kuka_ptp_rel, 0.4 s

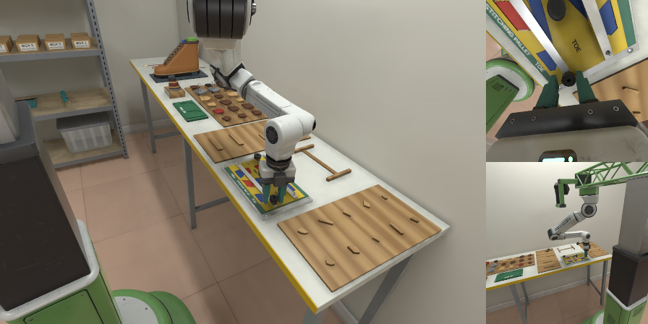R joints -59 60 135 133 -37 -84 28, 471 -74 899, 1 0 -100, 88 -47 1, 35. Torso joints 596. Base. Camera 20 -512 1450, 50 66 -57, 82 -57 5

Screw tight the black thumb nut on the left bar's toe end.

PTP_REL {A1 1.06, A2 -0.62, A3 -1.10, A4 -0.92, A5 -0.55, A6 -0.32, A7 0.19}
GRIP(28.9)
